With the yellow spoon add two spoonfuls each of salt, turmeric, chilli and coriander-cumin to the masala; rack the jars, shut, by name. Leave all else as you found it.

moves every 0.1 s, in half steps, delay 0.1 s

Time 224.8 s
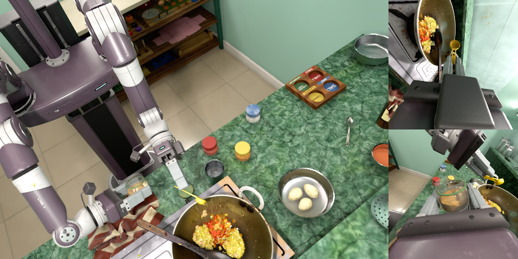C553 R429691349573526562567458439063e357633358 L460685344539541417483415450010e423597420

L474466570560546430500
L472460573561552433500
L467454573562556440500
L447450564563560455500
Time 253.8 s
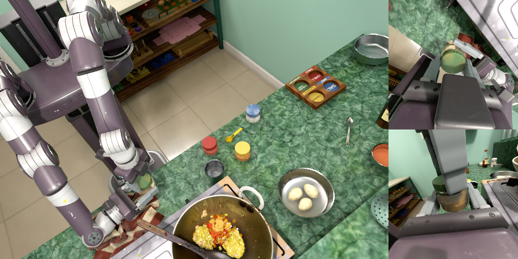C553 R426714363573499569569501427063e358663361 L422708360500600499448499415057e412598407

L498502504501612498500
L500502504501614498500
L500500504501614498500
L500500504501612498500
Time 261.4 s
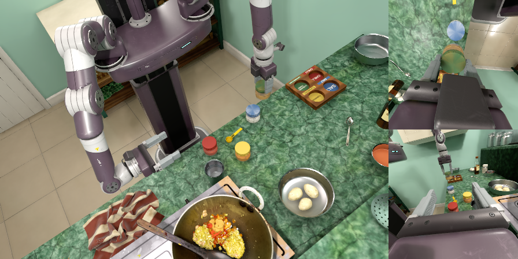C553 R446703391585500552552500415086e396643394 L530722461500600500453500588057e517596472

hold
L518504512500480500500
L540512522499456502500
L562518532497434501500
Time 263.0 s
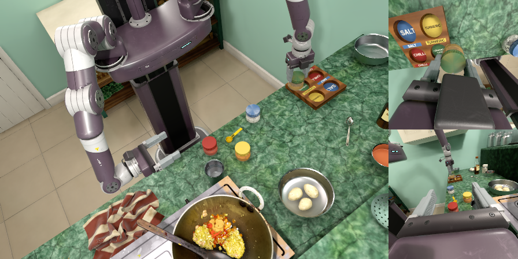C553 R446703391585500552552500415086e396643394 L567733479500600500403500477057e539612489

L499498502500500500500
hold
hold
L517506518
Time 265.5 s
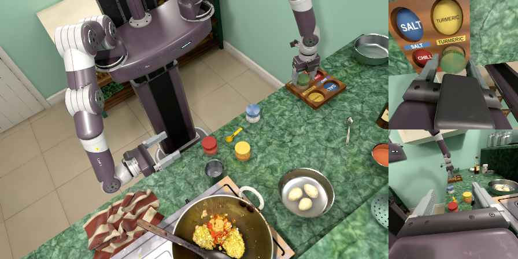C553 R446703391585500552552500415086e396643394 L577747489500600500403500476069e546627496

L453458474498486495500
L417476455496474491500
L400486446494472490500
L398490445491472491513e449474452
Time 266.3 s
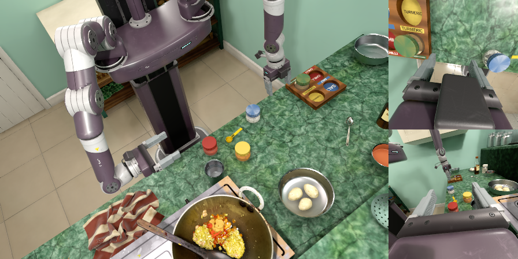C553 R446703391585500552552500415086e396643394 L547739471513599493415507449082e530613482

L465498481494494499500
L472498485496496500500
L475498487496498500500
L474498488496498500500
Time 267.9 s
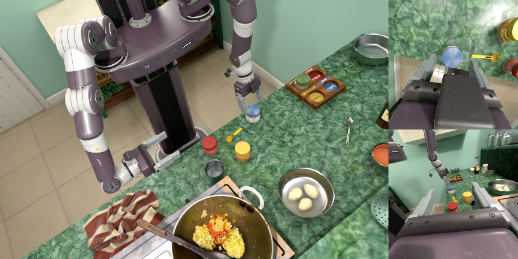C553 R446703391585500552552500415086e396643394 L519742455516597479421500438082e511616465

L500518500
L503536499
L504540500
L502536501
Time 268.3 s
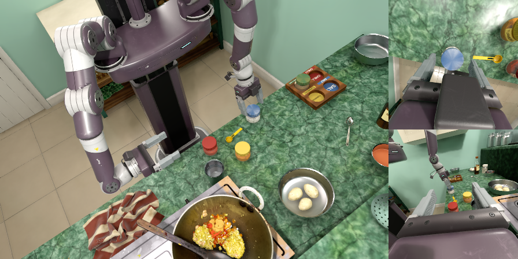C553 R446703391585500552552500415086e396643394 L520748454516597479421500438082e513623464

L501522503
hold
L499498502
L499498502500500500468
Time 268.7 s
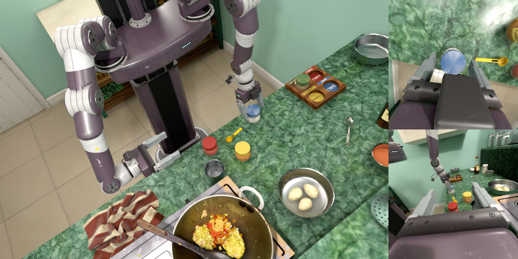C553 R446703391585500552552500415086e396643394 L520751454516597479421500438082e513626463

hold
hold
hold
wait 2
L500474500500500500490
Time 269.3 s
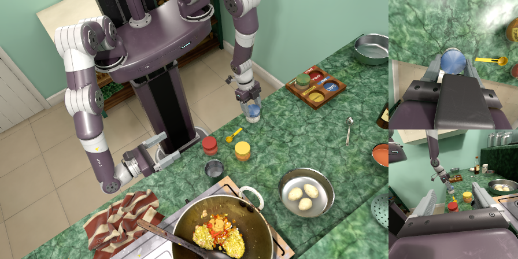C553 R446703391585500552552500415086e396643394 L520751454516597479421500438057e513626463

L508452502500498500500
L537448507500488500500
L572456514500476500500
L598470517500470500500
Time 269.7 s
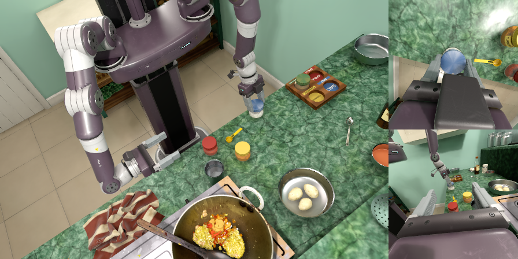C553 R446703391585500552552500415086e396643394 L525742455517597480425499433057e514618466

L609484518501470498500
L613488518501472498500
L611488517501474498500
L611488517501476498500
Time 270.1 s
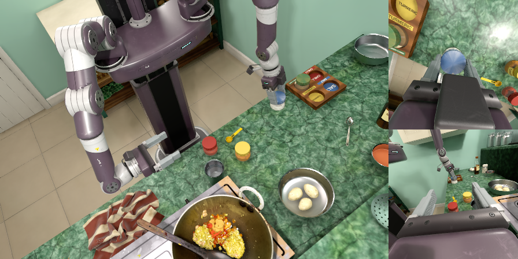C553 R446703391585500552552500415086e396643394 L552738459521597485443500418057e527614476

L610488519500478500500
L612488520500480500500
L612488520499482497500
L615488519498482499500
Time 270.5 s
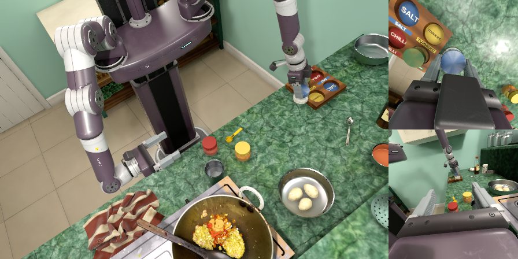C553 R446703391585500552552500415086e396643394 L576736463523597489456500410057e536617482

L612488520498484499500
L609488518499486497500
L600488518499488497500
L577490512501492498500
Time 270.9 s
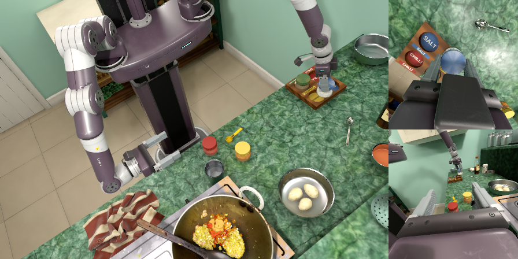C553 R446703391585500552552500415086e396643394 L599734467524597491466499406057e543624487

L551492507501494498500
L525494504
hold
hold
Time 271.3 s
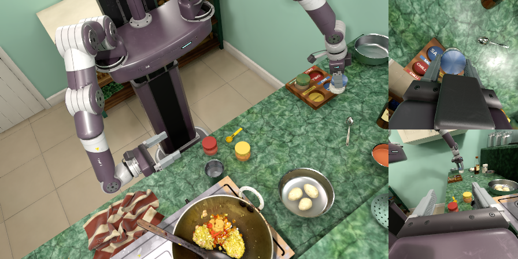C553 R446703391585500552552500415086e396643394 L607733468524597492469500405057e545628488

hold
hold
L501504519500496500500
L502510542500492500500
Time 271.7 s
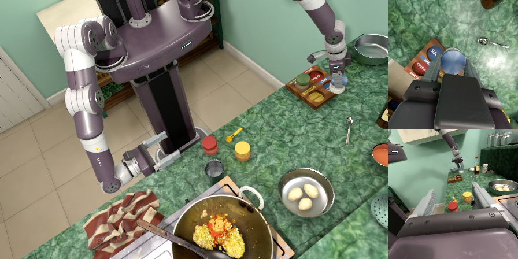C553 R446703391585500552552500415086e396643394 L607734470525597493470500405057e545628489

L506516565498488499500
L507522575500486500500
L502532556500488500500
L501538528
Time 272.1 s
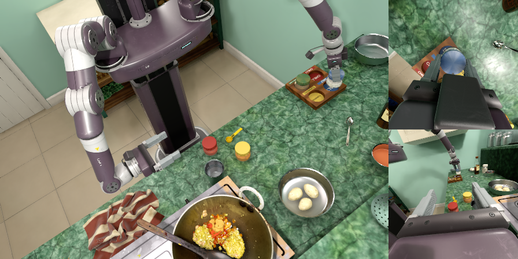C553 R446702391585500552552500415086e396643394 L608738482525597494478500402057e547630494

L500530509
L497520501
L498512499
L497510501
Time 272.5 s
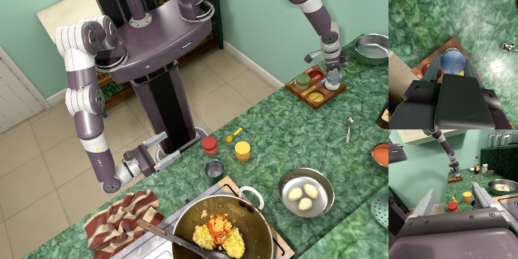C553 R446703391585500552552500415086e396643394 L608745484525597494479500402057e548637496

L496506503
hold
hold
hold
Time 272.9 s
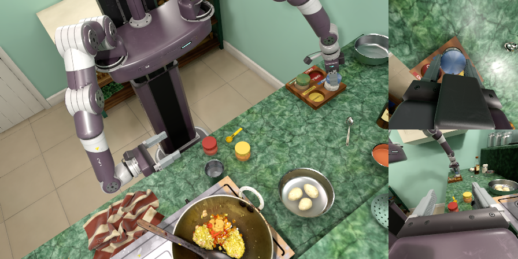C553 R446703391585500552552500415086e396643394 L608746484525597494479500402057e548638496

hold
hold
L497496501
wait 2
L497504501
L497512501500500500512
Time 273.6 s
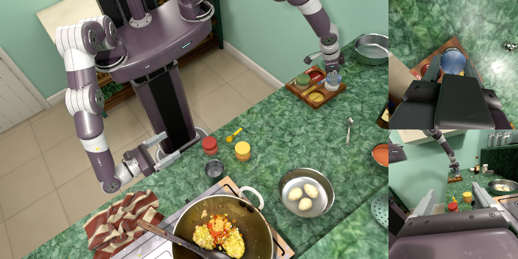C553 R446703391585500552552500415086e396643394 L608746484525597494479500402057e548639496

hold
L497502501
hold
hold
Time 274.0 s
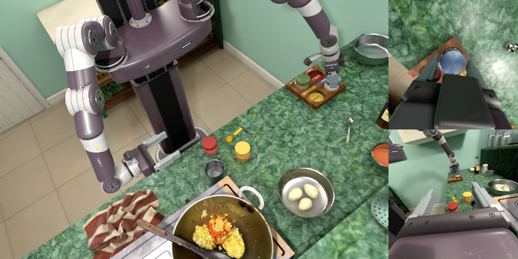C553 R446703391585500552552500415086e396643394 L608748484525597494479500402069e548640496

hold
L497474501
L489452494500502500500
L459456471501508503500
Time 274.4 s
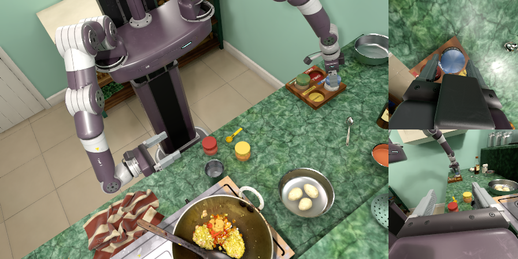C553 R446703391585500552552500415086e396643394 L607743483525597494479500402069e547635496

L428472448502516505500
L413484434503520506500
L407490429503524506500
L404494430502526508500
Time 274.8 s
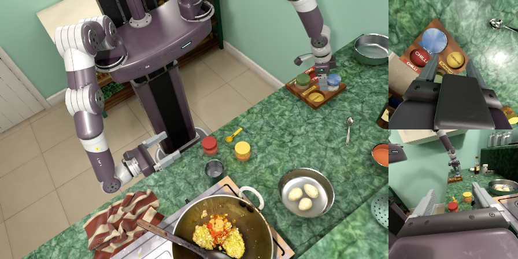C553 R446703391585500552552500415086e396643394 L593740471522597493467501406069e544627489

L403496431502526508500
L402496433502526508500
L402496433503528506500
L401498435503530506500
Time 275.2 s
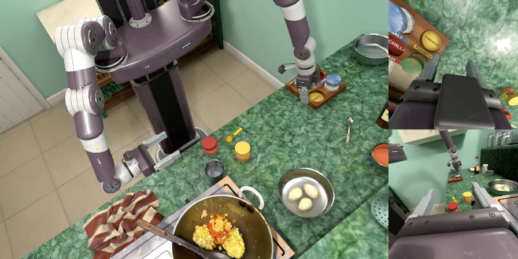C553 R446703391585500552552500415086e396643394 L570739454515599492447501415069e534619475

L401498435503530506513
L400498437503532506500
L400496437505534507500
L400498437505534507500
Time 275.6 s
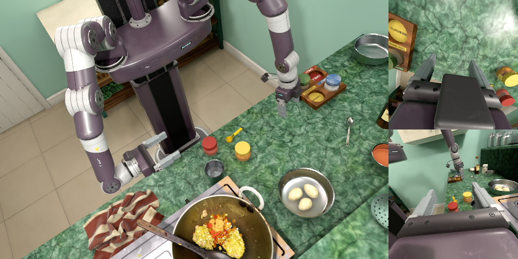C553 R446703391585500552552500415086e396643394 L549738440509599493428501430082e523617463

L401498435503534506500
L401498435503534506500
L400496437506534506500
L402496438506534506500
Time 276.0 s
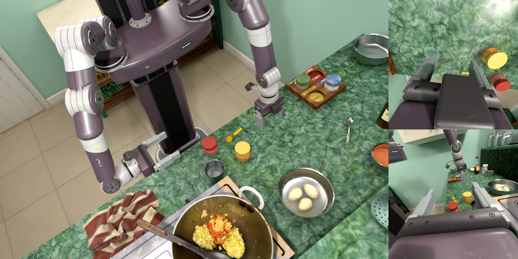C553 R446703391585500552552500415086e396643394 L530738427504600495415501448082e513617455

L403498436504534505500
L405498440504532505500
L414500444504528505500
L440512463503520504500
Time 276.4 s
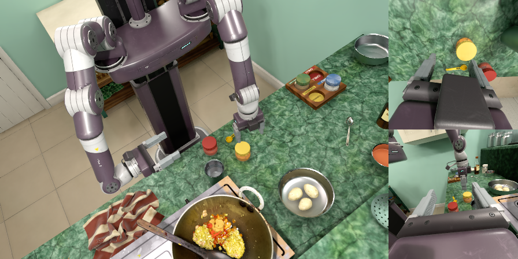C553 R446703391585500552552500415086e396643394 L508738412501600500404501472082e496619444

L471522482502510501500
L489518494499504502500
hold
hold
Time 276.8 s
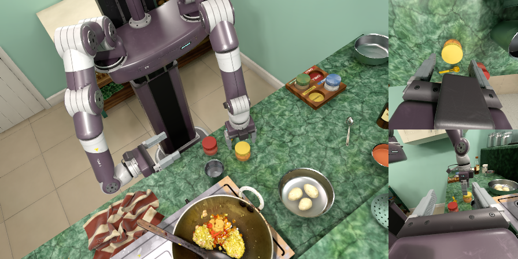C553 R446703391585500552552500415086e396643394 L504741409500600500403500477082e494623442

hold
hold
hold
L504500502
hold
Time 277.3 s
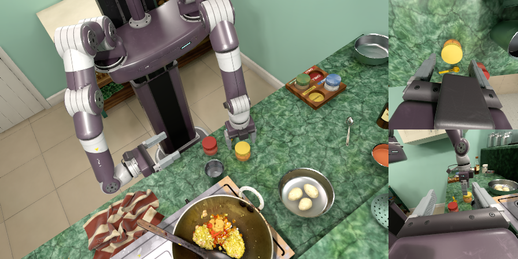C553 R446703391585500552552500415086e396643394 L504741409500600500403500477082e494623442

hold
hold
L502518501
L504536500
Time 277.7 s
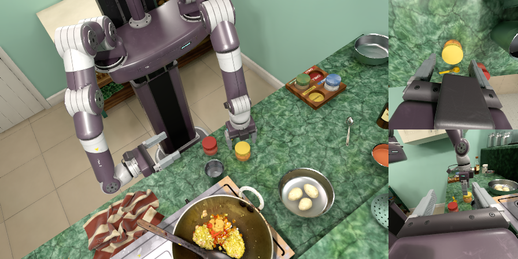C553 R446703391585500552552500415086e396643394 L504742409500600500403500477082e494625442

L506542501
L506538501500498500500
L504522502
hold
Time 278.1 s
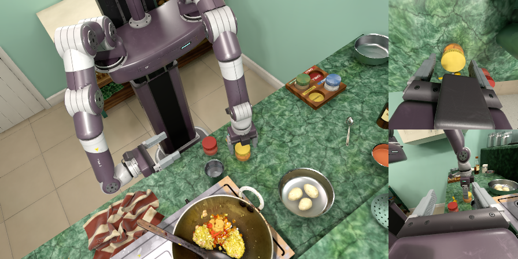C553 R446703390585500552552500415086e396643394 L505751409500600501403500476082e495632441

hold
L499498502498500499468
hold
L501498503
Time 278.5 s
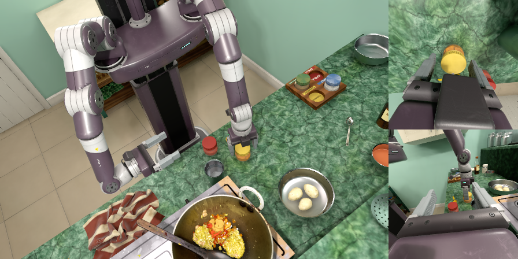C553 R446703391585500552552500415086e396643394 L505751408500600500403500476059e495632441

hold
hold
hold
L501470503500500500490
L508446507500498500500
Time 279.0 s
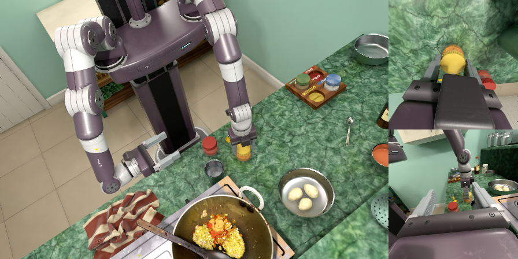C553 R446703391585500552552500415086e396643394 L505751408500600500403500476057e495632441

L541446525500486500500
L575458545502472501500
L595472556502464501500
L604484561501460498500
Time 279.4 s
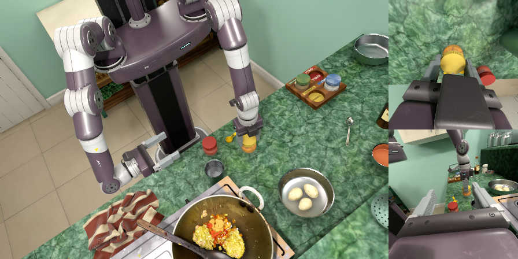C553 R446703391585500552552500415086e396643394 L516740415500600500407500463057e504621447

L607490563501458498500
L605490562501460498500
L605488562501460498500
L605488562501460498500
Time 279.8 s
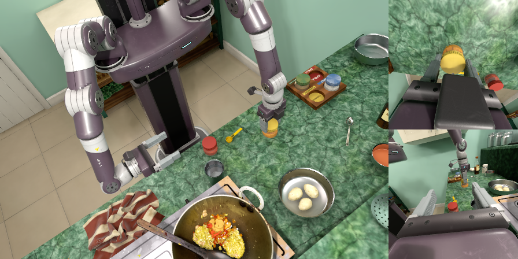C553 R446703391585500552552500415086e396643394 L539738428500600500423500437057e519619456

L605488562500460500500
L605488562500462500500
L607490563501462498500
L605490562501464498500
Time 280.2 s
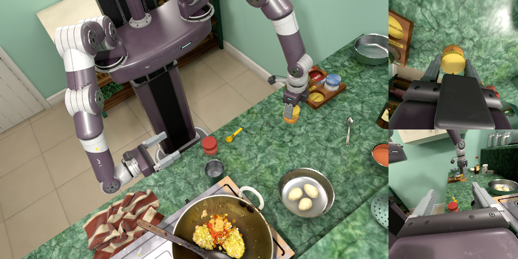C553 R446703391585500552552500415086e396643394 L561735441499600500445499417057e532621467

L605488559501466498500
L599488556501470498500
L578492545499476497500
L551494532499484497500
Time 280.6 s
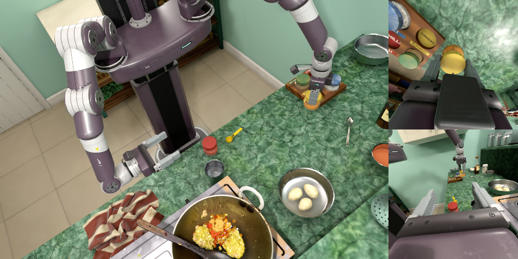C553 R446703391585500552552500415086e396643394 L583734454499600500466500406057e541626477

L525494516501492498500
L509496505
L499498502
hold
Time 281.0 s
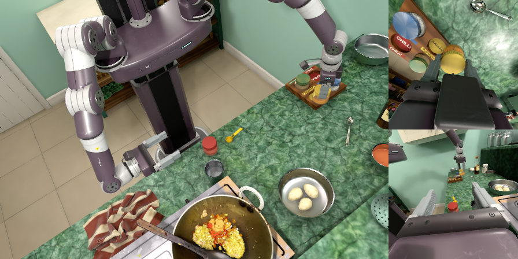C553 R446703391585500552552500415086e396643394 L588733457500600500471500404057e542627478

hold
hold
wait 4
L501506528
L504516555
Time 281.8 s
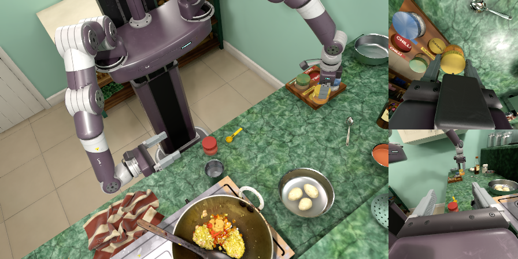C553 R446703391585500552552500415086e396643394 L588733457500600500471500404057e543627480

L508528568
L508538568500498500500
L507538542
L503530515
